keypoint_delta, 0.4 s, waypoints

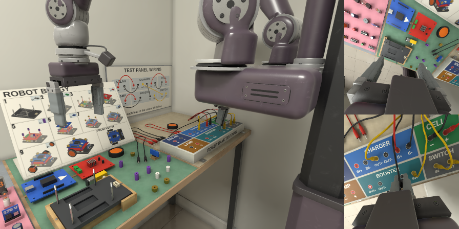R 232 269 843, -13 98 16, 77 0 64, 12. L -221 125 437, -1 100 0, 47 0 88, 94. Base. Camera 358, 0 27 96, 100 -1 0

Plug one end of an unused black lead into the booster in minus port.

R499507502506499508490499495 L500500500
